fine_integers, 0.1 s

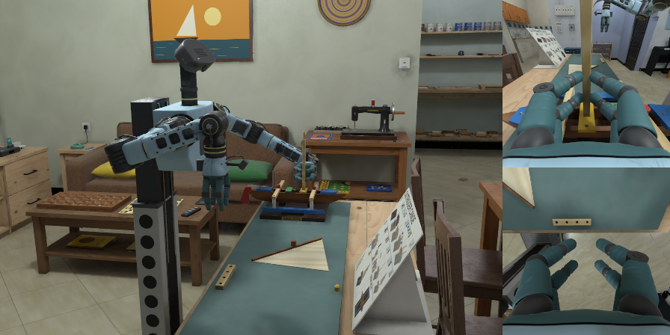R 301 -542 263, 0 0 -100, 0 -100 0, 26, tips 19 -21 131, 19 21 131, -19 21 131, -19 -21 131. L 462 216 160, -1 -100 0, -100 1 -1, 6, tips 18 11 131, 19 -11 131, -19 -10 131, -19 12 131. Base. Camera 683 -1881 687, -20 95 -23, 98 20 -2
30057,-54177,26306,-31377,60,-55,2621,1850,-2113,13121,1857,2127,13111,-1857,2091,13113,-1857,-2113,13144,46229,21624,15990,11982,-12190,12067,591,1830,1123,13080,1857,-1088,13113,-1857,-1041,13079,-1857,1166,13067,0,0,0

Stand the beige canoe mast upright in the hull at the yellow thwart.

30050,-54185,26302,-31372,58,-56,2607,1850,-2109,13124,1857,2114,13113,-1857,2099,13108,-1857,-2192,13133,46149,21663,15646,11993,-12210,12070,0,1796,-287,12472,1857,1333,11765,-1857,1260,11752,-1857,-1183,11823,0,-22,-1
